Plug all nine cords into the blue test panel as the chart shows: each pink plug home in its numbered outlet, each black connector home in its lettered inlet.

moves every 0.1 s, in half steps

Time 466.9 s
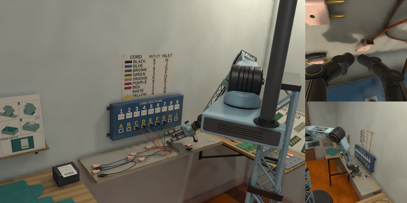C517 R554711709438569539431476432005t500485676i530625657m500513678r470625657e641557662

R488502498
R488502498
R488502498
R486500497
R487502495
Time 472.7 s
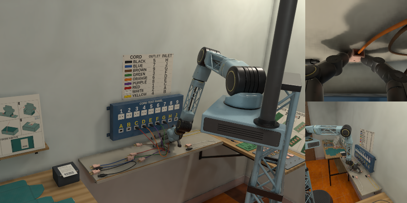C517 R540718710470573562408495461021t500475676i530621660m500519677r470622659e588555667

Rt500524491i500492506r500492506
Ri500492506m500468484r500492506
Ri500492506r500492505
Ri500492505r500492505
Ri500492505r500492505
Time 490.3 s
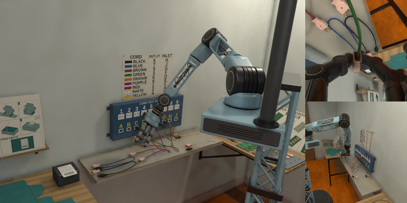C517 R490678637450584480509482402006t500486675i530595676m500515678r470596676e593528663

R519446503483534502500
R518454510483534502500
R514458512483532502500
R513460514484532505500
R515460515484534505500
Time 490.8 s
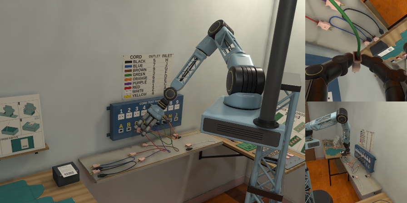C517 R494666641442580485479467408006t500486675i530595676m500515678r470596676e600516659

R515458515484534505500
R511460513484534507500
R513460514486534508500
R515460515485534510500
R515462515485530515500
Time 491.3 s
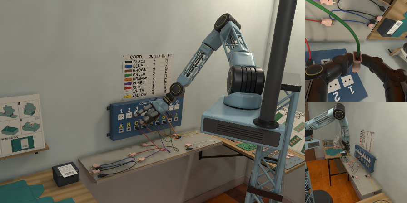C517 R497655645433574495454453425006t500486675i530595676m500515678r470596676e608507655

R515466518487526520500
R514476517490516526500e605560517
R507488516492506530500e620596523
R506496515497498530500e625616519
R505500512499496527500e609614510
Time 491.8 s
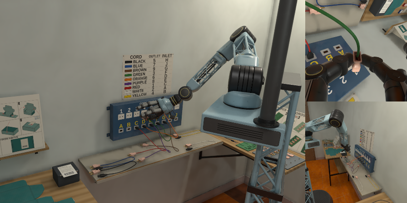C517 R499650649417556496461437433006t500486675i530595676m500515677r470596676e633523658

R503502506500496521500e595604502
R501502503500494516500e580602496
R502502505500494516500e566590493
R502504508499496518500e547572494
R500504509497494521500e511538501
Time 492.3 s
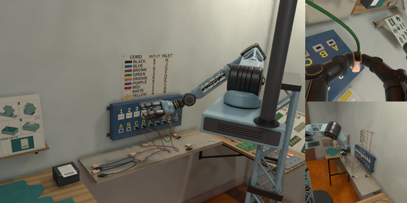C517 R499650651409542492474432432006t500486675i530595676m500515677r470596676e652547657

R500504509495492525500e479512509
R500506509493492528500e473516512
R500506512492492532500e464524516
R501506514486492533500e461540517
R500508516482492533500
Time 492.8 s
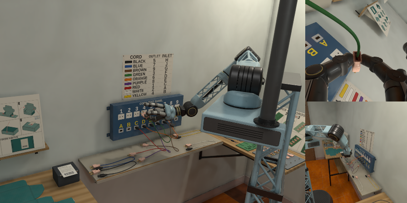C517 R500651654403514483500422438006t500486675i530595676m500515677r470596676e645552661

R500508516478492531500
R500506516476494530500
R499508518474496527500
R498508520470498522500e486572501
R498506520466498516500e489562499
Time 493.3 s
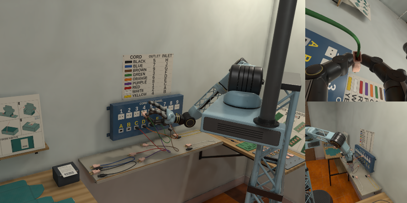C517 R500652659403486478522411460006t500486675i530595676m500515677r470596676e639570663

R498504520464500512500e492548498
R498504520461502504500
R499504522463504496500
R500504525466504488500
R497506530470506479500
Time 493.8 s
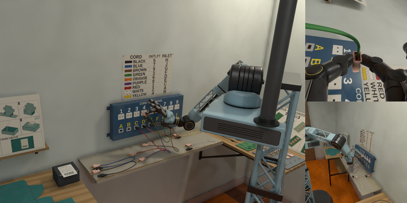C517 R500653665403483486519402491006t500486675i530595676m500515677r470596676e637574663

R490512535478506478500e490464506
R479524541486504483500e478490506
R473530545493502492500
R475530541497502496500
R480524528
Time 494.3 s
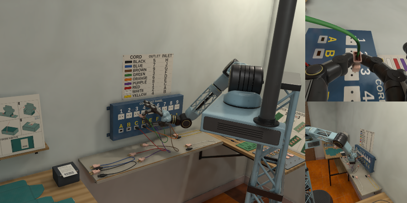C517 R494660676401491489509400501006t500486675i530595676m500515677r470596676e630572665

R491510513
hold
hold
hold
hold
R494500503
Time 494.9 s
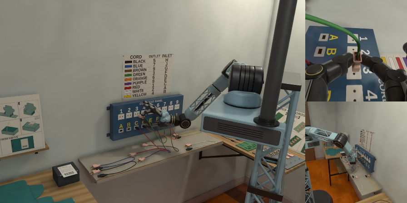C517 R493661677401492490508400500006t500486675i530595676m500515677r470596676e629573665

R489500508497502501500
R485500510
R488500509497502501500
R491498509m500465481r500499500
R493500508
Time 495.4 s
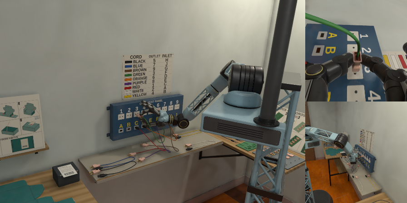C517 R490661679401491491509400502006t500486675i530595676m500515677r470596676e626574666

R494500506
R494500506
R493498508
R493500508
hold
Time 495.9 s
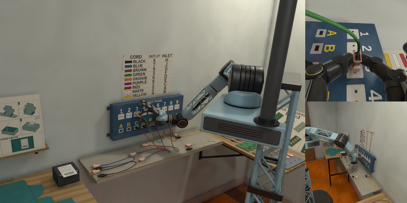C517 R489661681401491491509400502006t500486675i530595676m500515677r470595676e625575666

Re503504499
hold
hold
hold
R493500508
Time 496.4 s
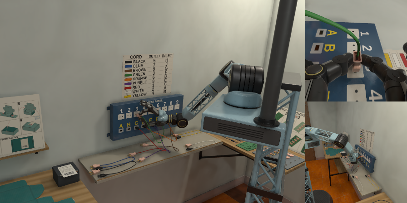C517 R489661681401491491509400502006t500486675i530595676m500515677r470595676e625575666

R491498513
R488498514
R489500512
R487500516
R484500516
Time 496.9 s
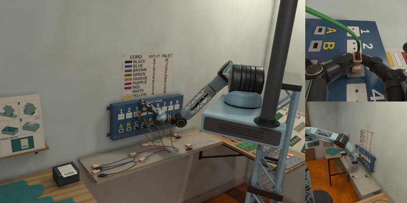C517 R487661684401491491509400502006t500486675i530595676m500515677r470595676e623575666

R484500516
R487498516m500467483r500499500
R488498514
R491500511
R492498510
hold
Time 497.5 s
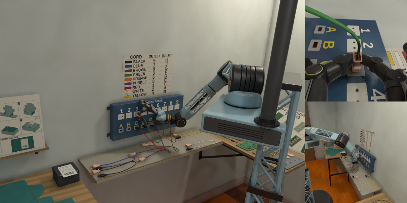C517 R487661684401491491509400502005t500486675i530595676m500515677r470594676e622575666

hold
R493500508t500511496m500482493
R494500506t500499500m500499500
Rm500501500
hold
Rt500500499
R500498500t500499500m500500499e510502499
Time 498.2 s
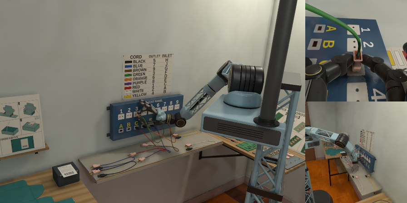C517 R486661685401491491509400502010t500484675i530595676m500517678r470595676e622575666

R513500489t500495500i500502499m500504500r500501500
R529500480t500489500i500514492m500509500r500507496
R547494480t500487500i500520489m500513500r500521488
R558488482t500490500i500518489m500508500r500523486
R555470466502500496500i500513491m500503500r500517489e555456492
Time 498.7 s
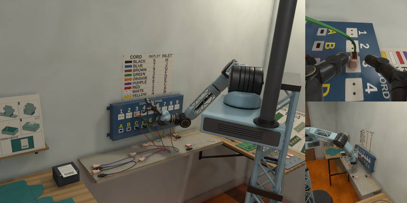C517 R496660681401491492509400502033t500472675i530612667m500528678r470612667e630572665

R545452447504498493500i500511492r500511491
R534450446510498485500i500509493r500508494
R522462455517500477500t500500501i500506495e534406489
R510476469520500472500i500503498e515408490
R506482481519498469500e499408490
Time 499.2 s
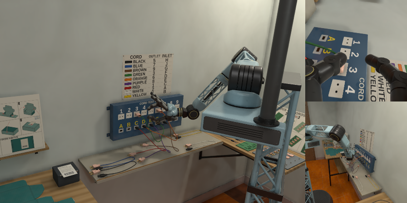C517 R504650669401508493493401491034t500470676i530624658m500528678r470625657e641551662

R501486482520498468500
R500484484520500468500
R502486483519500469500r500501499
R502486485519500469500
R500486484519500469500e494430483
